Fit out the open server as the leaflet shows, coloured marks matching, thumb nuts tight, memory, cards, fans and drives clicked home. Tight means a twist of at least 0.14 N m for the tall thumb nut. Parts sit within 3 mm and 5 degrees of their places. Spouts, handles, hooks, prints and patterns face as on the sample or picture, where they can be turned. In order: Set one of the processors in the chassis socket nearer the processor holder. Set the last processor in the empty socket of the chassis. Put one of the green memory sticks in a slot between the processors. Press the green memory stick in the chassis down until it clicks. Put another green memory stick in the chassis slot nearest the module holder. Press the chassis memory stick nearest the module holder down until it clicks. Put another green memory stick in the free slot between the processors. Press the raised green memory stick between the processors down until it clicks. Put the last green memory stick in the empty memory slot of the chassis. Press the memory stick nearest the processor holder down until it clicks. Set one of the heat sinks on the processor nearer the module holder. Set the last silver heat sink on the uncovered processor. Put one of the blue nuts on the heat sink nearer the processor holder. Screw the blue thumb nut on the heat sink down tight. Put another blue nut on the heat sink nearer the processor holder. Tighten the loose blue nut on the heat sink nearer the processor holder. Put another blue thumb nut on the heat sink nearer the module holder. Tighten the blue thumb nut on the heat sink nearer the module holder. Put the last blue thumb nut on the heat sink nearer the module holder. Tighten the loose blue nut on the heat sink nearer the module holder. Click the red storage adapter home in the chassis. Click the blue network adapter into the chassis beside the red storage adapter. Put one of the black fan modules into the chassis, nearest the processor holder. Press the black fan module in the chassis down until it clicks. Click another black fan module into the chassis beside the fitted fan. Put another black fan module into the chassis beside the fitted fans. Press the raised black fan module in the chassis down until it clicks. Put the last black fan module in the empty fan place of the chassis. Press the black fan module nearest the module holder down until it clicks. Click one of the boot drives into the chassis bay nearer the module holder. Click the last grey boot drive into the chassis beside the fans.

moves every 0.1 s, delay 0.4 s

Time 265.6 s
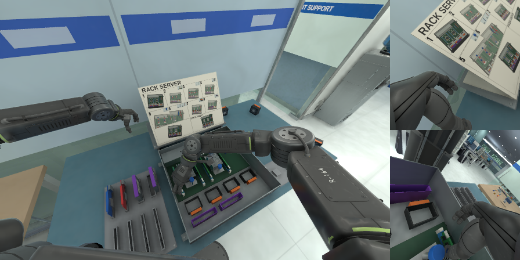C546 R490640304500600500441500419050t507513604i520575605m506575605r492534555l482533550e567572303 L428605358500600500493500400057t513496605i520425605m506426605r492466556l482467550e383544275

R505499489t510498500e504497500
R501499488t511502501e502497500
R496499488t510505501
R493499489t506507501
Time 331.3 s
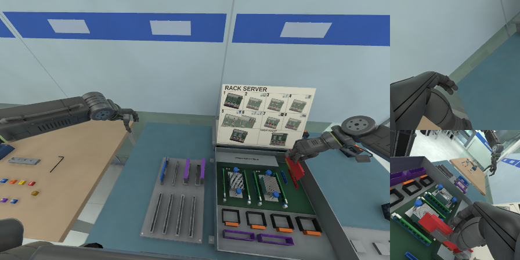C546 R606616319499600500400499509002t512532604i520546605m505547605r492528556l483533546e628558247 L428604358500600500493500400057t513496605i520425605m506426605r492466556l482467550e382544275

R505524498
hold
hold
R499500499
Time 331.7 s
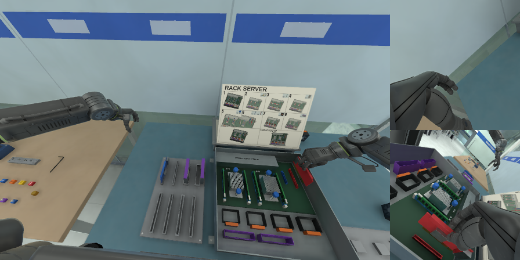C546 R620630318499600500400499509002t512532604i520546605m505547605r492528556l483533546e626563252 L428604358500600500493500400057t513496605i520425605m506426605r492466556l482467550e381544275

hold
hold
hold
hold
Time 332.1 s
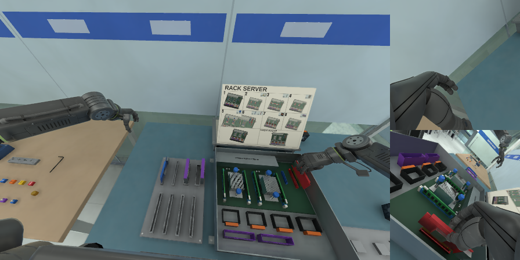C546 R622636318500600500400500509002t512532604i520546605m505547605r492528556l483533546e625565254 L428604358500600500493500400057t513496605i520425605m506426605r492466556l482467550e381544275

R499498499
hold
hold
R499499500
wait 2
R499500499501501500500
R498502500502502500500
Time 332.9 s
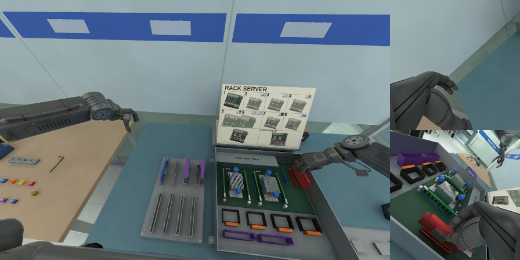C546 R622636318500600500400500509002t512532604i520546605m505547605r492528556l483533546e625565254 L428604358500600500493500400057t513496605i520425605m506426605r492466556l482467550e381544275

R497504500503502500500
R497504500503502500500
R498504500
R499504499
R499504499
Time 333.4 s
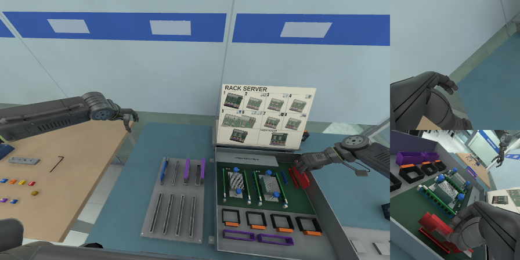C546 R621637318500600501401500510002t512532604i520546605m505547605r492528556l483533546e625565253 L428604358500600500493500400057t513496605i520425605m506426605r492466556l482467550e381544275

R499503499
hold
hold
R500500499
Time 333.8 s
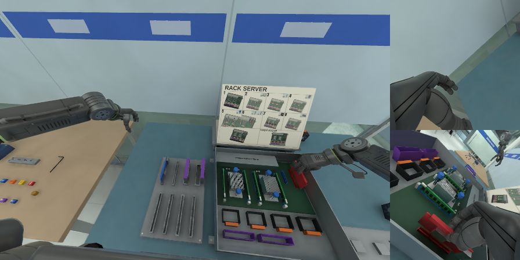C546 R621639319500600503401500512002t512532604i520546605m505547605r492528556l483533546e625566253 L428604358500600500493500400057t513496605i520425605m506426605r492466556l482467550e381544275

R500503498501501501500
R501505498503502501500
R501507498
R501508498502501501500
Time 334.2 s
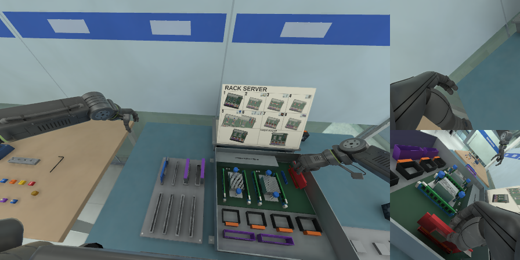C546 R621640319500600503401500512001t512533603i520546605m505547605r492528556l483533546e625566253 L428604358500600500493500400057t513496605i520425605m506426605r492466556l482467550e381544275

R500510499
R501511499
R501511499
R501509499
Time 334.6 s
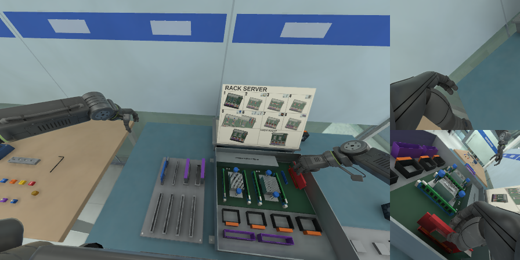C546 R621641319499600506401498513001t512533603i520546605m506547605r492528556l483533546e626566253 L428604359500600501493501400057t513496605i520425605m506426605r492466556l482467550e382544276

R501509499
hold
R501509499499500500500
hold
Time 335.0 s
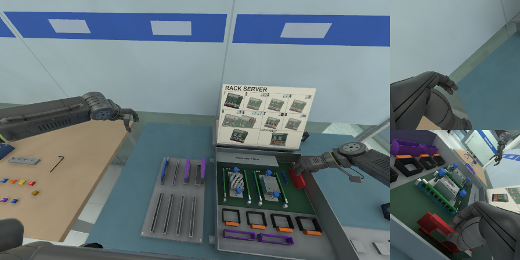C546 R621642319499600507401498514001t512533603i520546605m505547605r492528556l483533546e626567253 L428604359500600501493501400057t513496605i520425605m506426605r492466556l482467550e382544276

hold
R502506499
R503504499
R504504499
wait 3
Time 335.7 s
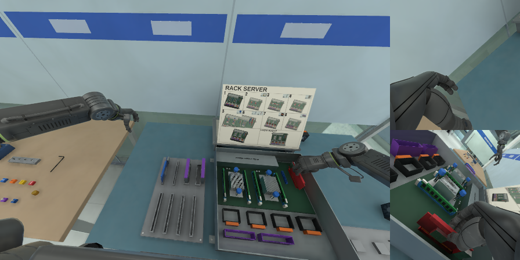C546 R621642319499600506401498514001t512533603i520546605m505547605r492528556l483533546e626568254 L428604359500600501493501400057t513496605i520425605m506426605r492466556l482467550e383544276

R501502499t506533479i496483491m498482489
R500500499t502513495i499494498m499493497
R500499499t500499500i501500500m499500500
Rt500499500i501501500m500501500
Rt500499500i500502500m500501500
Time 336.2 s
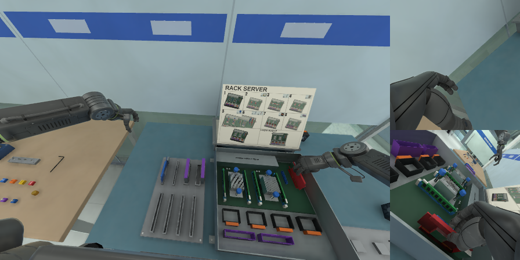C546 R622642319498600506401498514001t512533603i520546605m506547605r492528556l483533546e626568253 L428604359500600501493501400057t513496605i520425605m506426605r492466556l482467550e382544276

Rt500499500i500502500m500502500
Rt500495500i500505500m500506500r500501500l500500501
Rt501493500i500506500m500506499r500503500l500500502
Rt501495500i499503500m500503499r500504500l500500503
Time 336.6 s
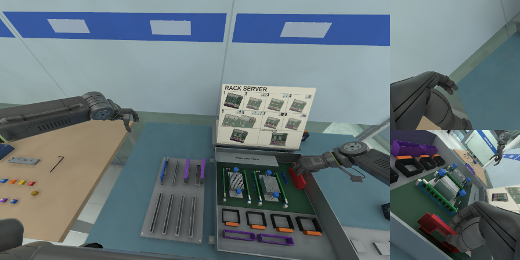C546 R621642319499600506401498514006t512530604i521548605m505549606r492528556l483533546e625567252 L428604359500600500493500400057t513496605i520425605m506426605r492466556l482467550e382544275

R499497499r500504500 L501500498500502500500t500497500i500503500m500503501
R499486499500501500500t500500501 L505503493500508500500t500491500i500509500m500509501
R497473502500504500500l500500501 L511507488500516500500t500488500i500512500m500512500
R490461508500515500500r499501500 L519512481500525500500t500489500i500512500m500512500
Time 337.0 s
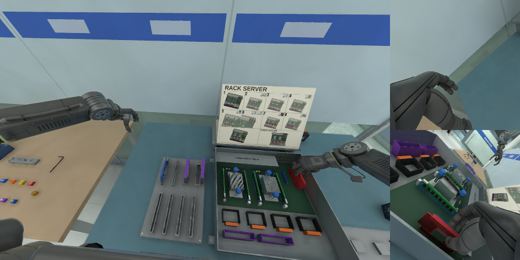C546 R621642319499600506401498514017t512525604i521554605m505555605r492530556l482533548e625567252 L428604358500600500493500400057t513496605i520425605m506426605r492466556l482467550e381544275

R481457515499526500500 L525515476500533500500t500490500i500512500m500512500
R475459521499535500500 L528517472500537500500t500490500i500505500m500505500
R473464524499539500500 L529518471500540499500t500497500i500505500m500505500
R473470524499540501500 L530518471500540499500t500496500e502504504
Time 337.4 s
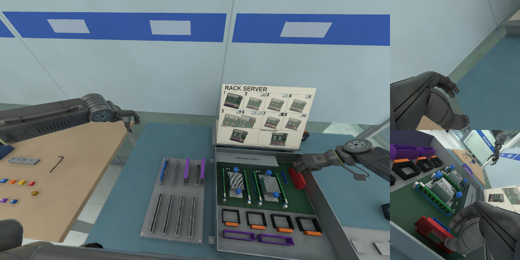C546 R621636319499600506401498517018t513524605i520554605m505555605r492533556l482533550e626565251 L430605356500600500482500402038t513487605i520435605m506436605r492466556l482467550e381545274

R472473525499540501500 L531518471500541499500t500497499i499504499m500504499r500500499e505503509
R472474525499540501500 L531519471500541500500t500498500i500501500m500501500r499500500e507504513
R472475525500541501500 L531520470500541500500t500499500e510507517
R472475524500541502500 L531522470500541500500m500499500
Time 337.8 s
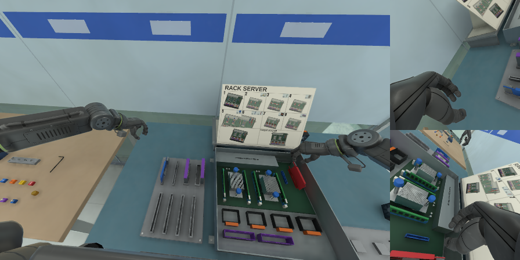C546 R613623326502600504416500554017t513524605i520554605m505555605r491533556l482533550e628560244 L440611347500600500442500419021t513478605i520444606m506445606r492466556l482467550e380547273

R473476524500540502500e497495518 L531524470499541499500
R475477523500539502500 L529528472499539499500r501500500
R477478522500536501500 L526532475499535499500
R481482518501530501500 L519533481500525500500
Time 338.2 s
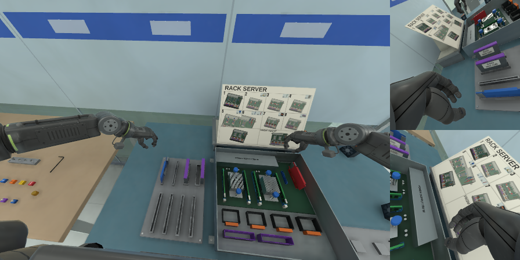C546 R604615335503600501450500587017t513524605i520554605m505555605r491533556l482533550e629557243 L450618338499600501411500455017t513476605i520446605m506446605r491467555l482467550e382548276

R486486513501522501500 L512529488500516500500
R492491506501513501500 L506519493500508500500
hold
hold
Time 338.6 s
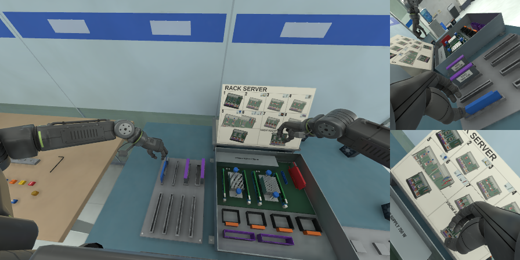C546 R595607343501600499492501600017t513524605i520554605m505555605r491533556l482533550e627556250 L460628329500600500400500498017t513476605i520446606m506446605r492466555l482467550e387553284

hold
hold
hold
hold
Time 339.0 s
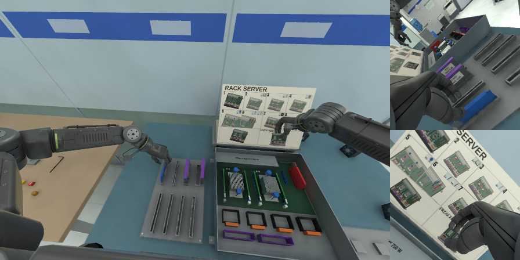C546 R593604345500600500508500600017t513524605i520554605m505555605r491533556l482533550e626556255 L463634327500600500400500509017t513476605i520446606m506446605r492466555l482467550e390557287

R499500499 L499500500
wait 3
L499509498
L499518498501500500500e504505504
L499523498
L499520499
L499513499
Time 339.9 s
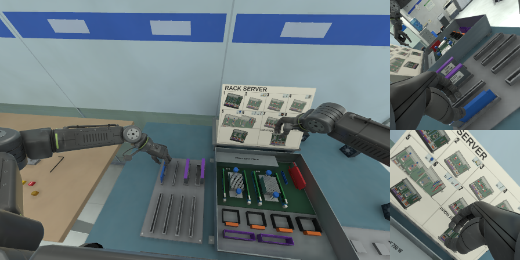C546 R592605346500600500507500600017t513524605i520554605m505555605r491533556l482533550e626556255 L462634327500600500400500508017t513476605i520446606m506446605r492466555l482467550e390558288

L500506499
hold
hold
hold
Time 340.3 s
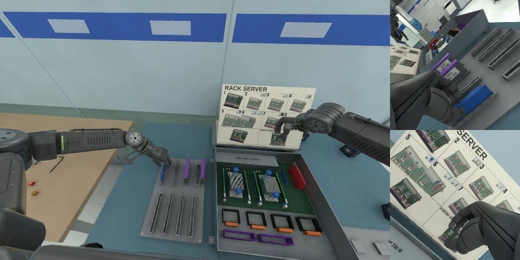C546 R592605346500600500507500600017t513524605i520554605m505555605r491533556l482533550e626556255 L462641327500600500400500509017t513476605i520446606m506446605r492466555l482467550e391560289

Lt500494500i500506500m500505500
hold
Lt500495500i500506500m500505500
Lt500495500i500506500m500505500
Li500507500m500505500
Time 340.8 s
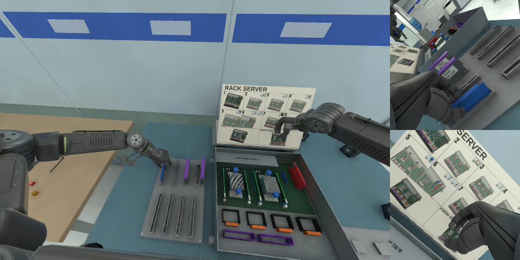C546 R592605346500600500507500600017t513524605i520554605m505555605r491533556l482533550e626556255 L462643327500600500400500508017t513476605i520446606m506446605r492466555l482467550e392561289

Lt500498499i499503499m500501500
Lt502479491i497510495m499508495r500500499l501500499
Lt505463478i495517490m498515490r500500497l501500498
Lt508455467i494524486m498521486
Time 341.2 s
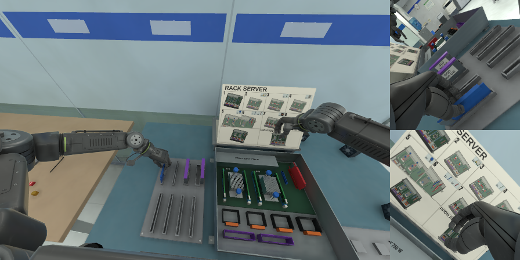C546 R592605346500600500507500600017t513524605i520554605m505555605r491533556l482533550e626556255 L462643327500600500400500508006t513470605i521452606m506452605r492466555l482467550e392561289

Lt508457468r500500497l500500498
Lm497521486l500500498
Li494525486r500500498
Lr500500498l500500498
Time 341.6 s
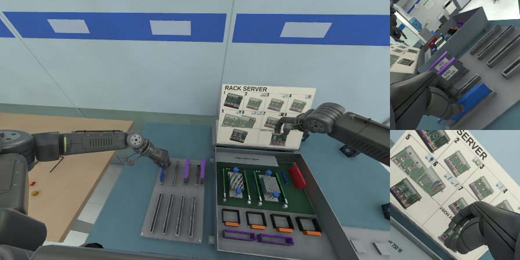C546 R592605346500600500507500600017t513524605i520554605m505555605r491533556l482533550e626556255 L462643327500600500400500508002t513469604i520454606m506454605r492466554l482467549e392561289

Lr500504503
hold
Lr500504504
Lr500503503
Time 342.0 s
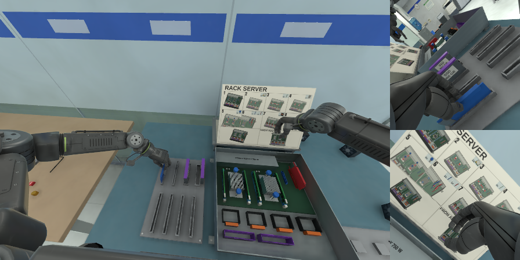C546 R592605346500600500507500600017t513524605i520554605m505555605r491533556l482533550e626556255 L462643327500600500400500508001t513467604i520454606m506453605r492467551l482467546e392561289

hold
hold
hold
hold
